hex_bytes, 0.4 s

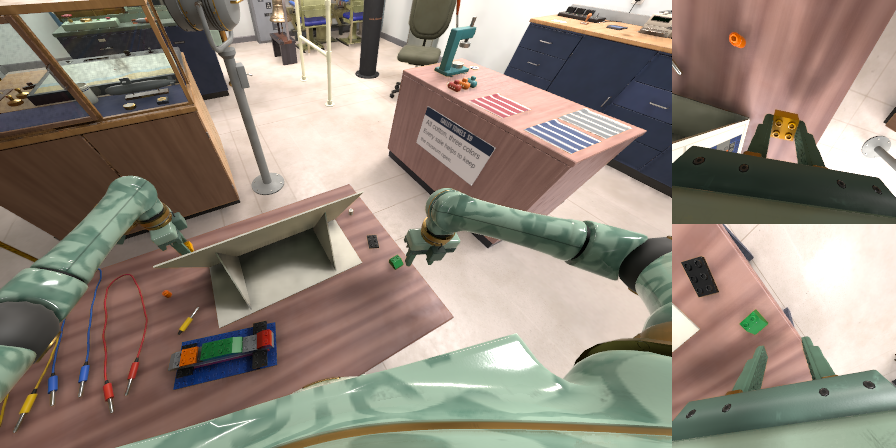R 228 545 300, 0 100 0, 100 0 8, 49. L -438 550 346, 0 100 -1, -55 1 84, 30. Base. Camera 613, 0 79 62, 100 0 0

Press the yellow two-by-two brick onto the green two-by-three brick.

8008008008008008008D7800800800800800800D0E8B15F59F0
